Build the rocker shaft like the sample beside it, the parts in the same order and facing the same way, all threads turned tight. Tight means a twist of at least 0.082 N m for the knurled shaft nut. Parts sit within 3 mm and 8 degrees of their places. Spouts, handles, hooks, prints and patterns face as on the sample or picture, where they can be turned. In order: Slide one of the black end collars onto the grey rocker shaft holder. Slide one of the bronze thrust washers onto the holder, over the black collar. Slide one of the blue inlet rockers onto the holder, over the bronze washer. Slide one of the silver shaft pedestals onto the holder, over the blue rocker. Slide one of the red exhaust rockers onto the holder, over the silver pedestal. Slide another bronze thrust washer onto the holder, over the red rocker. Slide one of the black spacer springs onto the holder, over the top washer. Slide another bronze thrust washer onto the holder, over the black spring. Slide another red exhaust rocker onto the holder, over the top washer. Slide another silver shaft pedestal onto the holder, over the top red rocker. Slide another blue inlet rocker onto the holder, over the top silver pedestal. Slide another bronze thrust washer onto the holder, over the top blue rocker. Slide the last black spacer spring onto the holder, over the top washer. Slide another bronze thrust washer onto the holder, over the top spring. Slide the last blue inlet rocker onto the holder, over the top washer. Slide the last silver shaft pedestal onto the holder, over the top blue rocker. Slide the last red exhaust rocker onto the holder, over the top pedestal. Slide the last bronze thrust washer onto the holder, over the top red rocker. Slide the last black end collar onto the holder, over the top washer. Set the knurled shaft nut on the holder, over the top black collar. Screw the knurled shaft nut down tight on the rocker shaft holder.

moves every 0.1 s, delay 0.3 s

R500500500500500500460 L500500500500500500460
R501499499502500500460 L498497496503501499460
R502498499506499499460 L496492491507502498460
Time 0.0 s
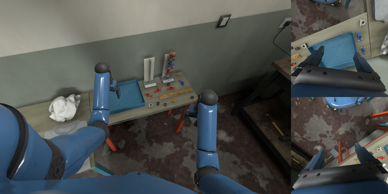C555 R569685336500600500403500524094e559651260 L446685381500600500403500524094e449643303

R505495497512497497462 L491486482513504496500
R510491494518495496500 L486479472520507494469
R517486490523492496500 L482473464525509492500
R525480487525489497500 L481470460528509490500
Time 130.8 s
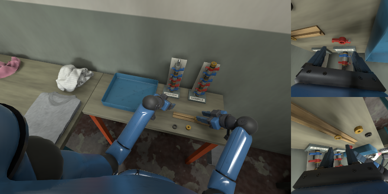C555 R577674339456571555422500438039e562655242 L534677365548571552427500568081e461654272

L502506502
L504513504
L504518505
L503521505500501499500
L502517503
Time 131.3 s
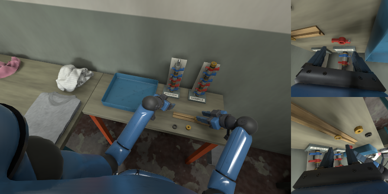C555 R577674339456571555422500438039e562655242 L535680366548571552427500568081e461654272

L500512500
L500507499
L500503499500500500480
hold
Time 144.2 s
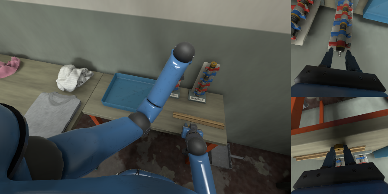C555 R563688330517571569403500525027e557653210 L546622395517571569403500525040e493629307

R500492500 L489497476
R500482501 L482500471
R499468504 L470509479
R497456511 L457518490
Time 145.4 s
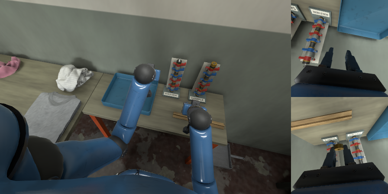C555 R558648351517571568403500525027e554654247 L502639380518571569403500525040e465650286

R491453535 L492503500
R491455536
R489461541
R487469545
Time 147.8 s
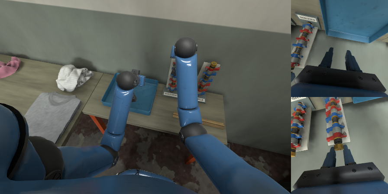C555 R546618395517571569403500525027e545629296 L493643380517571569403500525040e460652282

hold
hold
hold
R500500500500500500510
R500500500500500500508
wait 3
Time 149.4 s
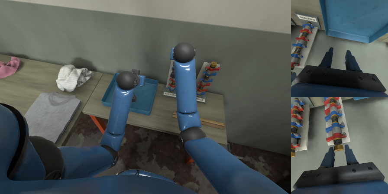C555 R545618395520562576403500525035e545636288 L493643380517571569403500525040e460652282

R500501497515500496500
R500501498509499497500
R503500499505500499500
R507500503
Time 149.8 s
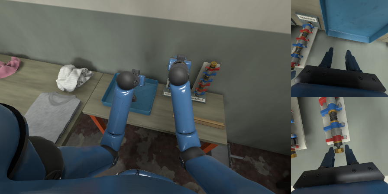C555 R545619393523533592403500525035e546645274 L493643380517571569403500525040e460652282

R507500514
R507500524
R507500527
R505500523
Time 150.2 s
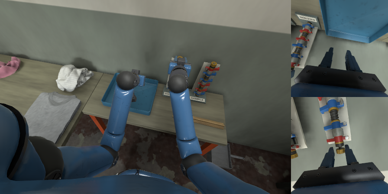C555 R547619394524526594403500525035e547645273 L493643380517571569403500525040e460652282

R499499513
R493499500
R491499486
R489500476
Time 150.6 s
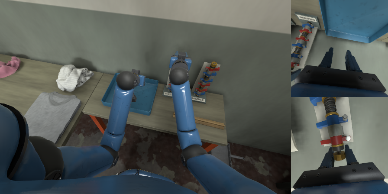C556 R548620404524527593403500525035e547641280 L493643380517571569403500524040e460652282

R489500472
R493500476
R502499486
R508499498
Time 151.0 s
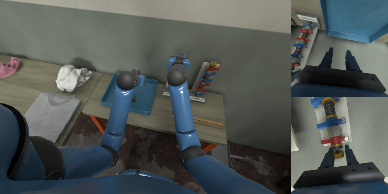C555 R545620396524527593403500525035e546645274 L493643380517571569403500525040e460652282

R509500513
R508500524
R507500527
R504500523
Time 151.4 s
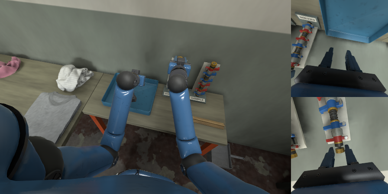C555 R547619395524526593403500525035e547645274 L493642380517571569403500525040e460652282

R499500513
R493500500
R491499485
R489499476
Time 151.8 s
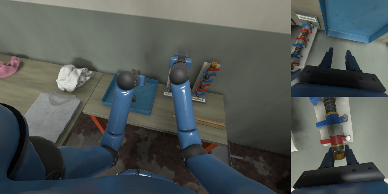C556 R548620405524527593403500525035e547641280 L493643380517571569403500524040e460652282

R489499472
R493499476
R502500486
R508500498
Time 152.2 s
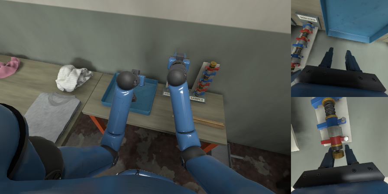C555 R545620398524527593403500525035e545645274 L493643380517571569403500525040e460652282

R509500513
R508499524
R507500527
R504500523
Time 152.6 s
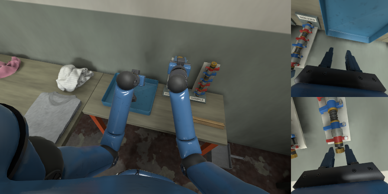C555 R547620394524527593403500525035e547645274 L493643380517571569403500525040e460652282

R498500513
R493499499
R491499485
R489499476
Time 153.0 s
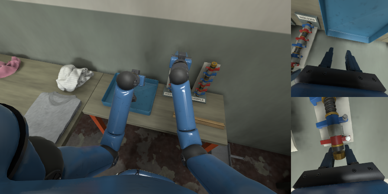C555 R548620404524527593403500525035e547641280 L493643380517571569403500524040e460652282

R489499472
R492499476
R502500486
R508500497
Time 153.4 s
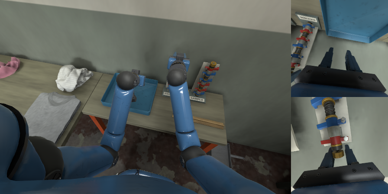C555 R545619396524527593403500525036e546645274 L493643380517571569403500525040e460652282

R508500508
R505500512
R503500507
hold
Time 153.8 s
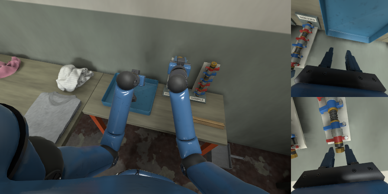C555 R547620394524527593403500525035e547645273 L493643380517571569403500525040e460652282

hold
R499500503
R497500509
R500499518
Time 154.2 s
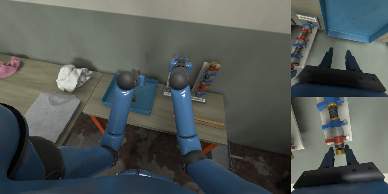C555 R547619396524527593403500525035e547645274 L493643380517571569403500524040e460652282

R503499523 L500500500
R501500516
R497500503
R493500489
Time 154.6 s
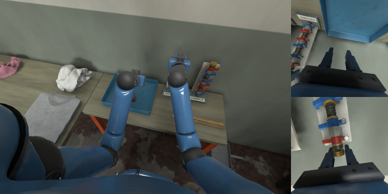C555 R548619403524527593403500525035e547642280 L493643380517571569403500524040e460652282

R490500478
R489500473
R490500473
R499499482
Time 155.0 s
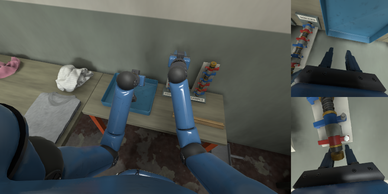C555 R546620400524527593403500525036e546643277 L493643380517571569403500525040e460652282

R507499493
R509500504
R505500512
R501500514
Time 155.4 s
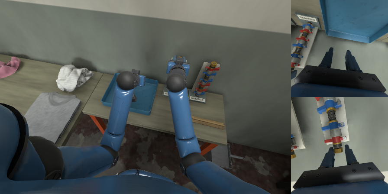C555 R545619393524527593403500525035e547646272 L493643380517571569403500525040e460652282

R499500512
R500499517
R503499523
R501500516
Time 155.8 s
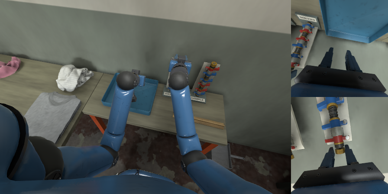C555 R547620398524527593403500525035e547644275 L493643380517571569403500524040e460652282

R497500503
R493500489
R490500479
R489500478
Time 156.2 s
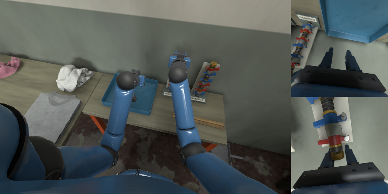C555 R548619405524527593403500525035e546641280 L493643380517571569403500524040e460652282

R491500482
R498500489
R501500495
R502500498
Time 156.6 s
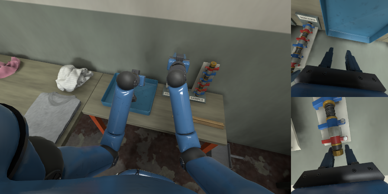C555 R545619397524527593403500525035e546644275 L493643380517571569403500525040e460652282

hold
hold
R501499499500500500485
hold
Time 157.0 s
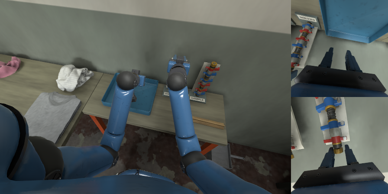C555 R545619395524527593403500525035e546645273 L493643380517571569403500525040e460652282

R500500500
hold
hold
hold
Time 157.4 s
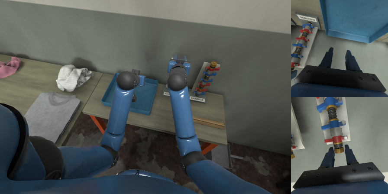C555 R546619395524527593403500525029e546645273 L493643380517571569403500525040e460652282

hold
R499500500500503500500
R500500500500506500490
R500500500500508500500
R500500499500509500500
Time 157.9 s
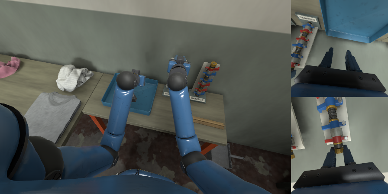C555 R546619395526527593404500527026e546645274 L493643380517571569403500524040e460652282

R500500500500508500500
R500500500500506500500
R500500500500504500500
R499500500500502500500
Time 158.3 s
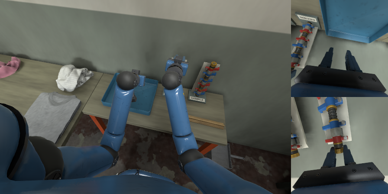C555 R546619395537527589407500538026e543643276 L493643380517571569403500524040e460652282

R499500500500501500500
hold
hold
R499500500500500500517
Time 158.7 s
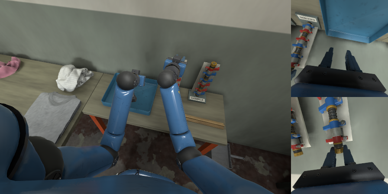C555 R546619395542527587410500543026e542643277 L493643380517571569403500525040e460652282

hold
hold
hold
hold
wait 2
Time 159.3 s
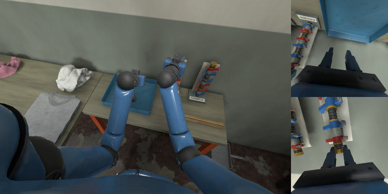C555 R546620395542527587410500543042e542643277 L493643380517571569403500525040e460652282

hold
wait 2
R501499500
hold
hold
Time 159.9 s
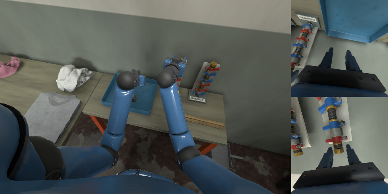C555 R546620395542527587410500543043e542643277 L493643380517571569403500525040e460652282

hold
R500500500500500500492
hold
hold
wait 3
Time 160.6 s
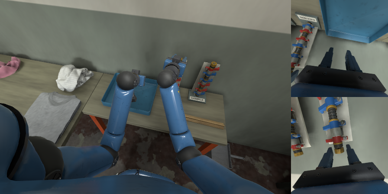C555 R546619395542527587410500543039e542643277 L493643380517571569403500525040e460652282

R500499498500497500500
R499500496500492500500
R498500495500488500500
R498499495500487500500
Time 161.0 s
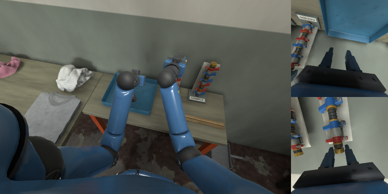C555 R546619395540527588409500542035e543643276 L493643380517571569403500525040e460652282

R500499495500490500500
R503500497
R505500503
R506499511500500500500
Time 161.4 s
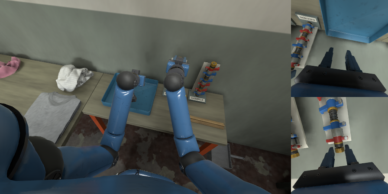C555 R546619393525527593403500525035e546646272 L493643380517571569403500525040e460652282

R505499514
R501500512
R500500514
R502499522
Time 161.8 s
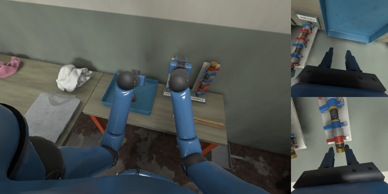C555 R547619396523527593403500524035e547645274 L493643380517571569403500524040e461652282

R503499521
R499500510
R495500496
R492500483
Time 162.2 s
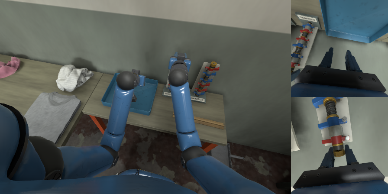C555 R548619404524527593403500525035e547641280 L493643380517571569403500524040e460652282

R491500477
R491499479
R495499486
R501500492
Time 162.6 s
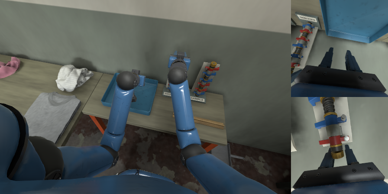C555 R546620399524527593403500525035e546643276 L493643380517571569403500525040e460652282

R503500496
hold
hold
R501500500500500500485
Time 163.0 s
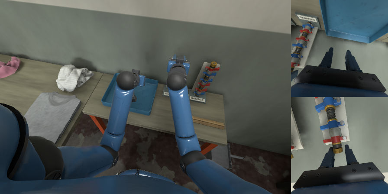C555 R546619395524527593403500524035e547645273 L493643380517571569403500525040e460652282

hold
hold
hold
hold
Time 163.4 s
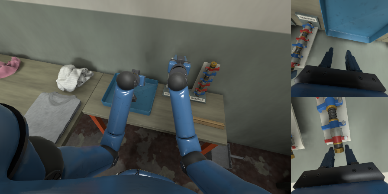C555 R546619395524527593403500524035e547645273 L493643380517571569403500525040e460652282

hold
R500500499500501500500
R501500499500505500500
R501500499500510500490
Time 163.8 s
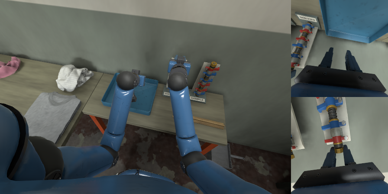C555 R546619395524527593403500524026e547645273 L493643380517571569403500525040e460652282

R501500499500514500500
R501500499500516500500
R501499499500514500500
R501499499500511500500
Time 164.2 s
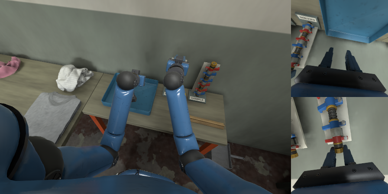C555 R546619395539527588408500540027e544644276 L493643380517571569403500524040e460652282

R501499499500508500500
R501499499500506500500
hold
R501500500
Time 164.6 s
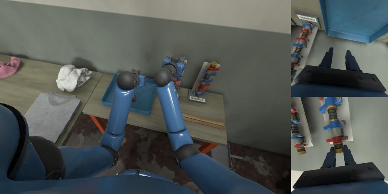C555 R547619395551527582415500552027e540641279 L493643380517571569403500524040e460652282

hold
hold
hold
R501500500500501500516
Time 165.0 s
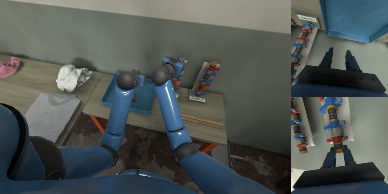C555 R547619395552527581415500553027e539640280 L493643380517571569403500525040e460652282

hold
hold
hold
hold
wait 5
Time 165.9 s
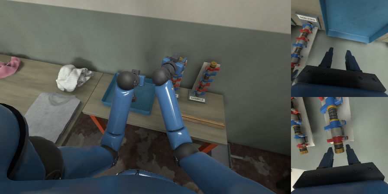C555 R547620395552527581416500554043e539640280 L493643380517571569403500525040e460652282

hold
R495498493500500500517
R491498485
R489498477498497502500
R488498471495494503500
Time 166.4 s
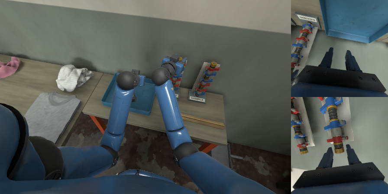C555 R545619393552527581416500554043e539641279 L493643380517571569403500525040e460652282

R494499470490488505500
R500501471486482507500
R503502471482479507500
R503502469481477505500
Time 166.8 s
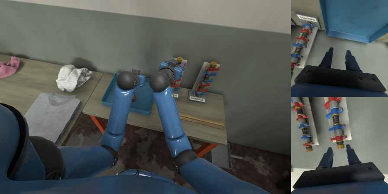C555 R542619380538539584409500542043e540645273 L493643380517571569403500525040e460652282

R502500471482478504500
R502500475484482502500
R502500483489487501500
R501501490493492500500
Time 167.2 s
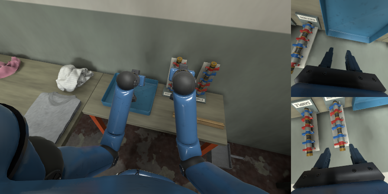C555 R542619367508563578401500510060e547646272 L493643380517571569403500525040e460652282

R500500495496496500500
hold
hold
hold
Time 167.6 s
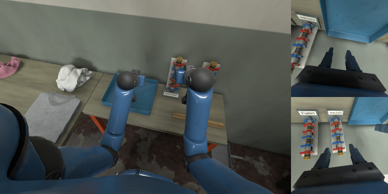C555 R543620363500570572400500499060e549644275 L493643380517571569403500525040e460652282

hold
hold
R500500501
hold
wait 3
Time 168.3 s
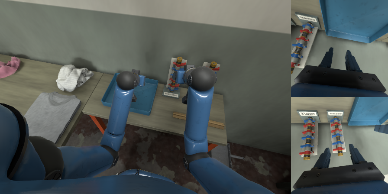C555 R543620363500570572400500499060e549644276 L493643380517571569403500525040e460652282

hold
hold
hold
hold
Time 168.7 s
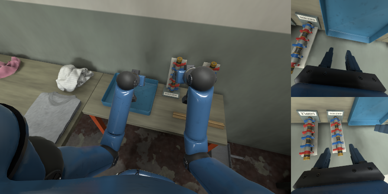C555 R543620363500570572400500499060e549644276 L493643380517571569403500525040e460652282

hold
hold
R500500500
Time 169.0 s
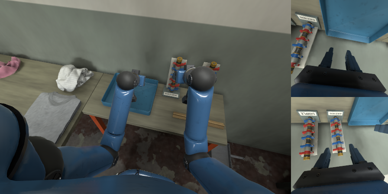C555 R543620363500570572400500499060e549644276 L493643380517571569403500525040e460652282

done
